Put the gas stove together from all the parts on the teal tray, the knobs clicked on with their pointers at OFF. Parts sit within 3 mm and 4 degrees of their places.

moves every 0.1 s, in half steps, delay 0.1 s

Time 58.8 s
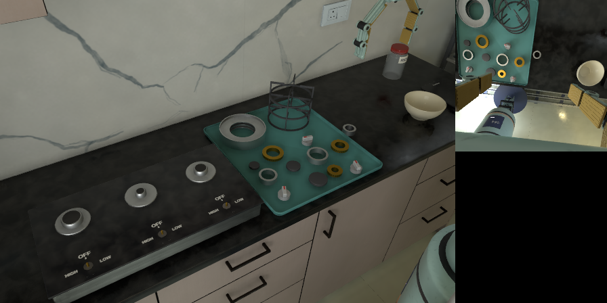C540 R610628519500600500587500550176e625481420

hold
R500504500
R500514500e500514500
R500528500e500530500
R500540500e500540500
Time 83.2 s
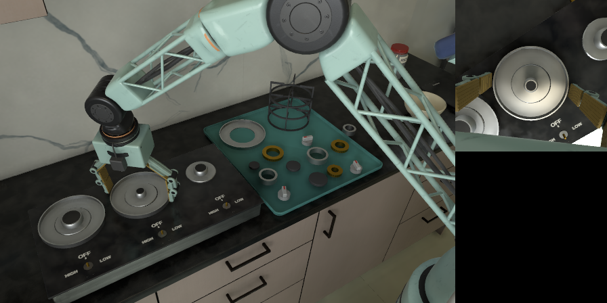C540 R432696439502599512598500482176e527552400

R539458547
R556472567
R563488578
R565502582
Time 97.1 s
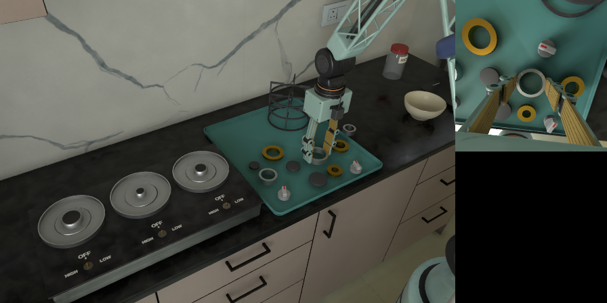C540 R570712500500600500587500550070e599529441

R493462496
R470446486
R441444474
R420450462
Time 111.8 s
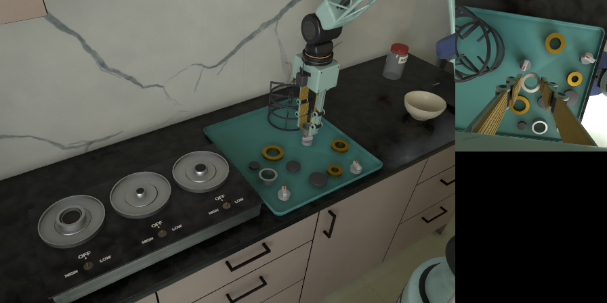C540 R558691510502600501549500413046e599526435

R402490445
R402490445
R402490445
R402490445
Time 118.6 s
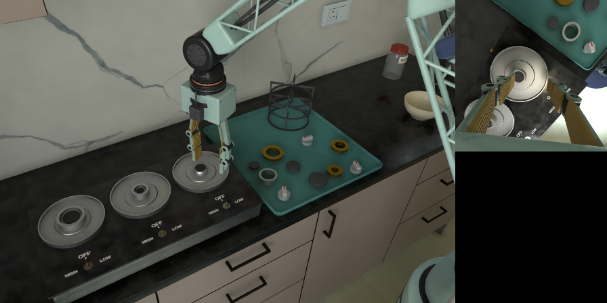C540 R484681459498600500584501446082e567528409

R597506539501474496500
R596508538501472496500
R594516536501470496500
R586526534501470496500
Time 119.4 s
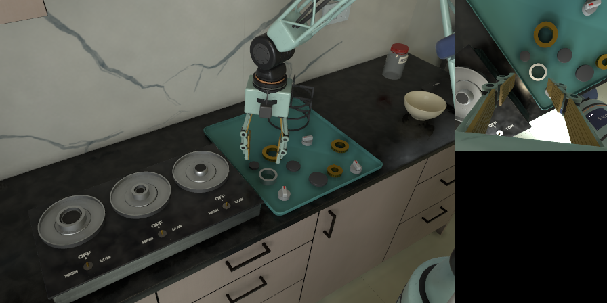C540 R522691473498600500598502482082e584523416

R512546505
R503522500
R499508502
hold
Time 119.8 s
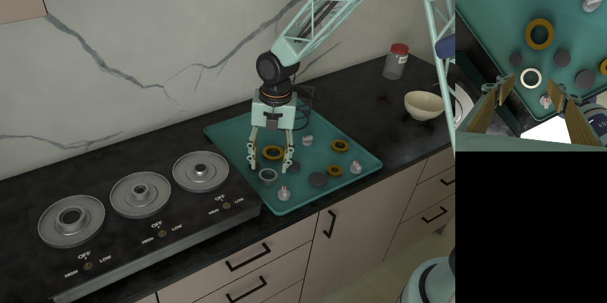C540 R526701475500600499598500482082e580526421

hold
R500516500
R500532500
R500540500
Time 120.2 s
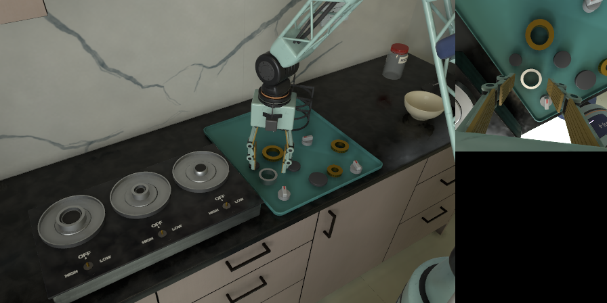C540 R526702475500600500598500482082e579527422

R501536498
R500528500
R500520500
R500510500
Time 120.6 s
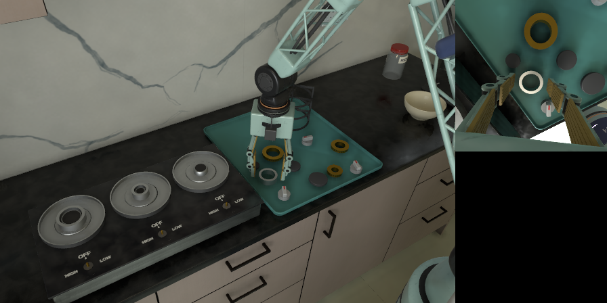C540 R526710475500600500598500482082e575530426

hold
hold
R500498500500500500470
hold
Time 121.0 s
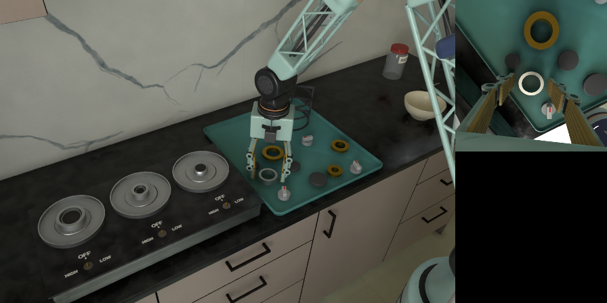C540 R526712475500600500598500482082e574531427

hold
hold
hold
hold
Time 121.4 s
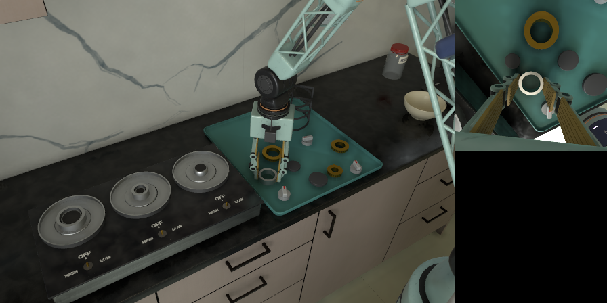C540 R526711475500600500598500482058e574531427

hold
R500500500500500500492
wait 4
R500484500
R498462499
R493436496
R483420496
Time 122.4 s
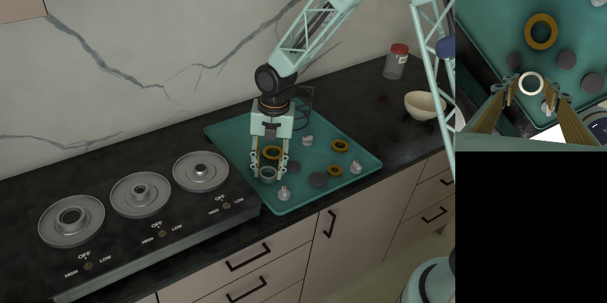C540 R526708475500600500598500482058e576529425

R461416491
R438426487
R419446482
R406462479
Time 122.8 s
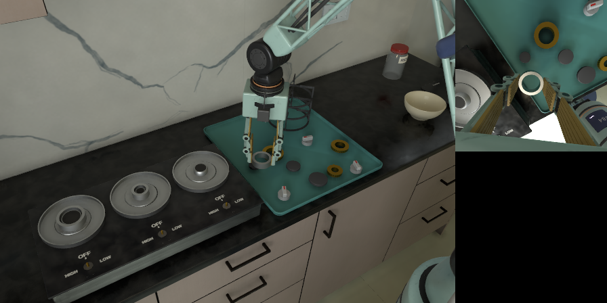C540 R518690473500600500598500482058e581524416

R401472478
R400474477
R400476477
R401478478
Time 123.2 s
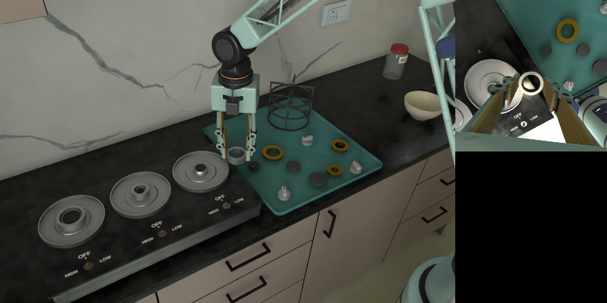C540 R497683468502600500598498482058e572526413

R403490479
R413502480
R441520487
R469528493
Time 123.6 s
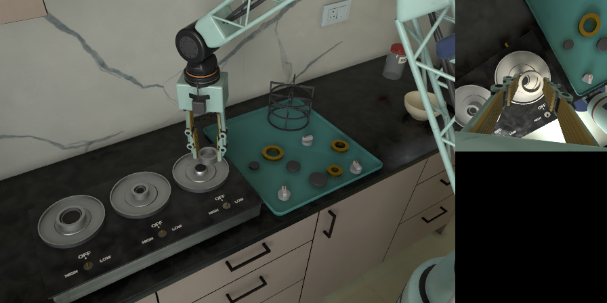C540 R477680464502600500598498482058e561532412

R490522500
hold
hold
hold
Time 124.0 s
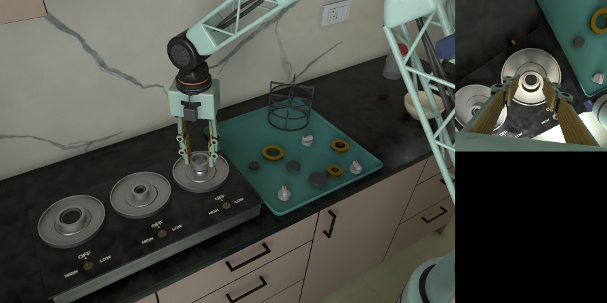C540 R473684463500600500598500482058e558533413

R500510500
R500520500
R500522500
R500516500
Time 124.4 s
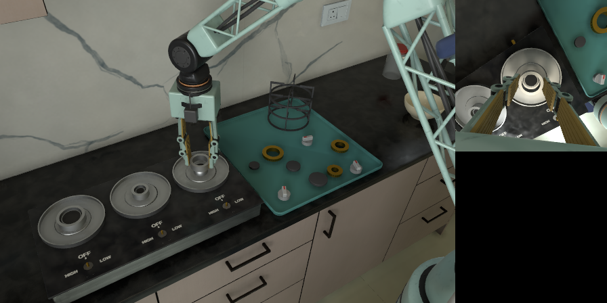C540 R473686463500600500598500482058e557534413

R500514500
R500516500
R500516500
R500514500
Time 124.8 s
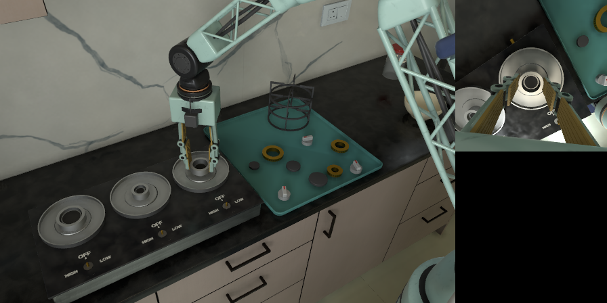C540 R473689463500600500598500482058e555535414

R500508500
hold
hold
R500500500
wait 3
R500500500500500500516
hold
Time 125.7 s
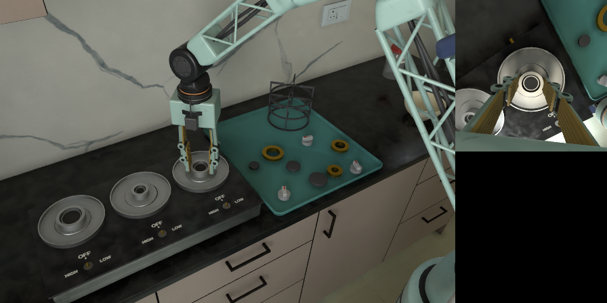C540 R473691463500600500598500482058e555536415

hold
hold
hold
hold
R500482500
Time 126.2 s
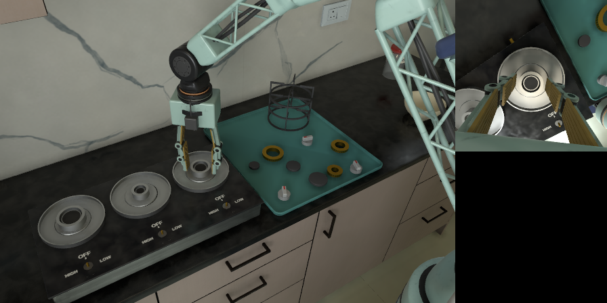C540 R473691463500600500598500482074e555536415

R503464503
R523454513500496500500
R545460530500490500521
R565478543500480500500
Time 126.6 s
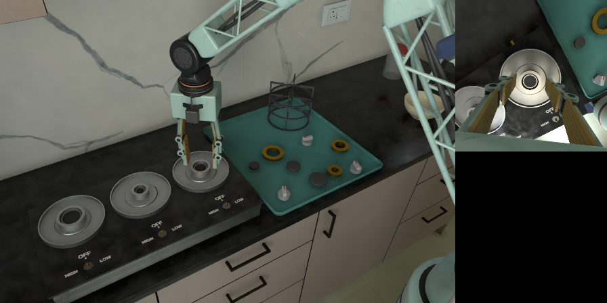C540 R476684465500600500599500485074e561532414

R576500552500470500500
R581518559501468498500
R585520560501470498500
R587524559500470497500
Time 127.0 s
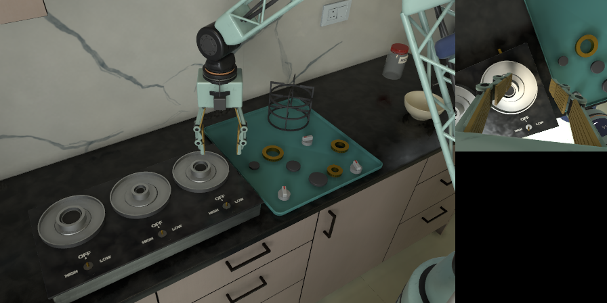C540 R491683475499600500600501503095e568530417

R587524561500472497500
R588524560503472497500
R587524559503470497500
R582526558503468497500
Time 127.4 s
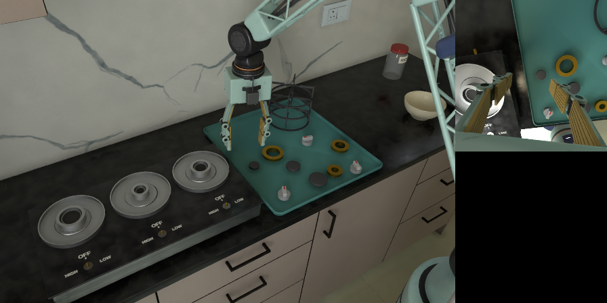C540 R512689489499600499596502528095e578529427

R578528556503468497500
R570534547503474497500
R558540540503482497500
R537542528
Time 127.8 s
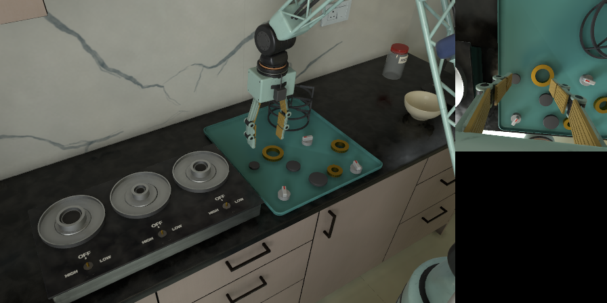C540 R527695500499600499589502546095e582530433

R521538515
R506524505
R502508501
hold
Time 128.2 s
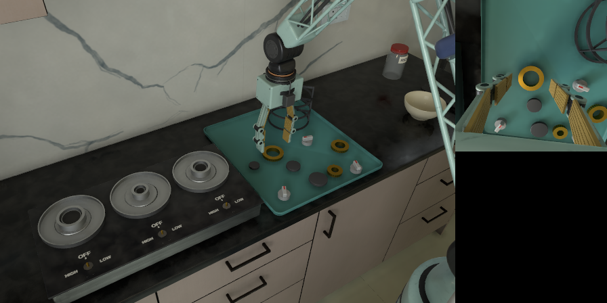C540 R532702504499600499587501550095e582533438

hold
R498514499
R498530499
R498538499
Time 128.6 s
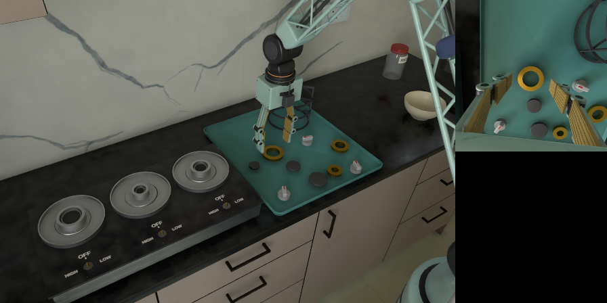C540 R532703504500600500587500549095e581533438

R501534498
R500528500
R500518500
R500506500
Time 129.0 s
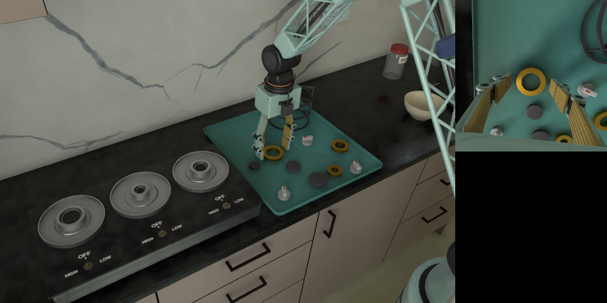C540 R532711504500600500587500549095e578537442

hold
hold
R500500500500500500471
hold
hold
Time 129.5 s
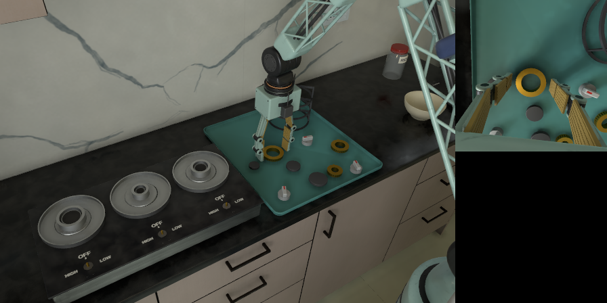C540 R532712504500600500587500549093e578537443

hold
hold
hold
hold
R500500500500500500493
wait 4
R500482500
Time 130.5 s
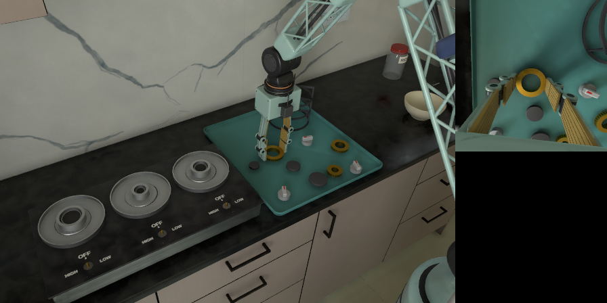C540 R532712504500600500587500549072e578537443

R498458499
R491428492
R479412485
R459410474
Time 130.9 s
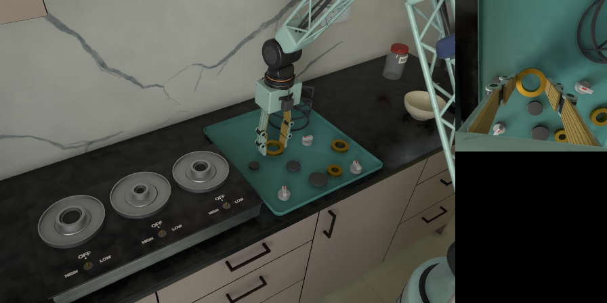C540 R531703503499600500587500549072e581533438

R441420464
R426438454
R417450450
R411466447
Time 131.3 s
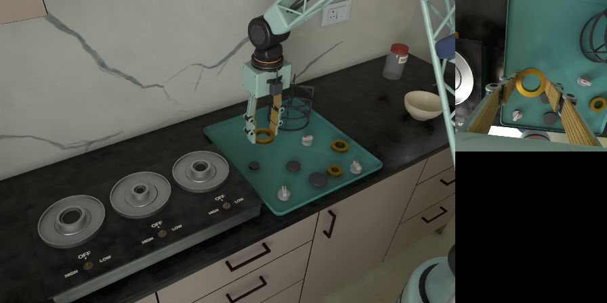C540 R520686495501600500587499549072e581528426

R409476443
R408484442
R406488441
R407494444
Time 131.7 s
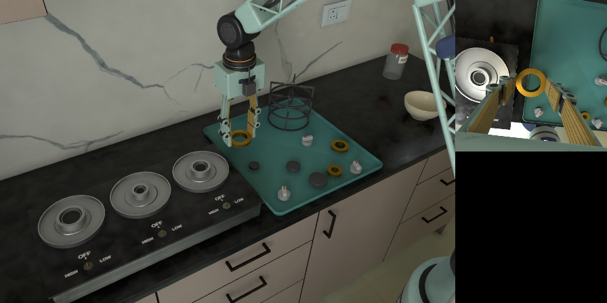C540 R500680483501600501587498549072e573528420

R405496442
R406498441
R406496441
R407498444
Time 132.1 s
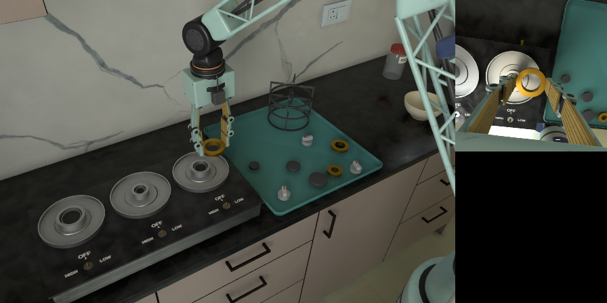C540 R480679470502600500587498549072e562532415

R407498444
R407496444
R407496444
R405498442
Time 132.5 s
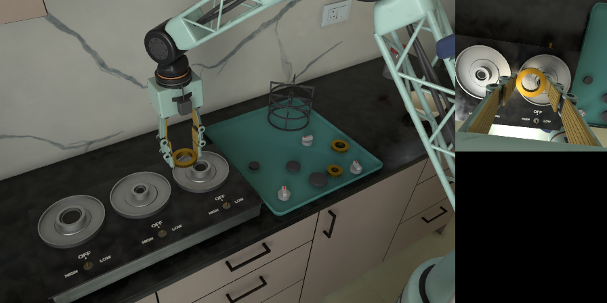C540 R460678458502600500587499549072e551537410

R405498442
R405496442
R407498444
R408498442
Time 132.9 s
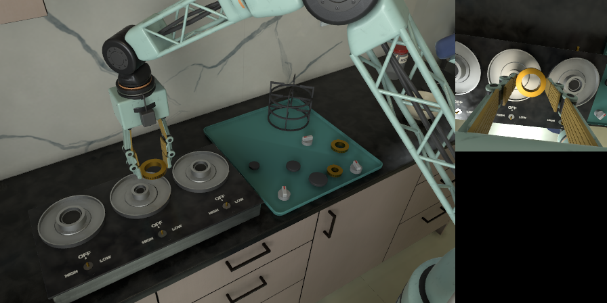C540 R439677445501600500587499549072e538544406

R405498442
R405496442
R405498442
R405498442
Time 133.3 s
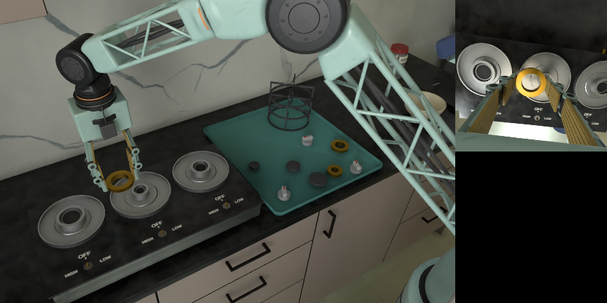C540 R419676433502600500587498549072e525554401

R407502444
R412512446
R420522449
R444530467
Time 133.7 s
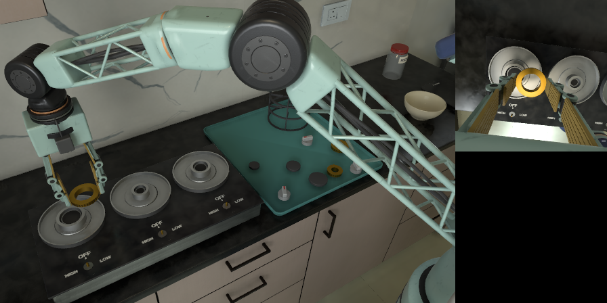C540 R399676420502600500587499549072e510568395

R470532483
R490520497
R499506502
hold
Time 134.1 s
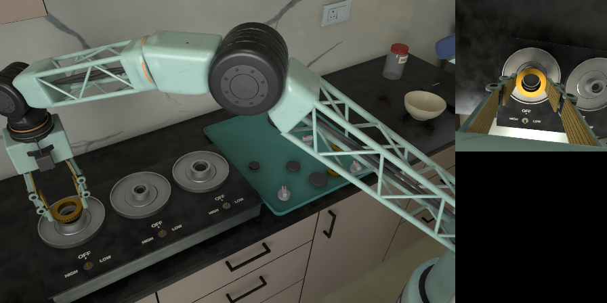C540 R390683415501600500587499550072e504575393

hold
R502506501
R500514500
R500516500
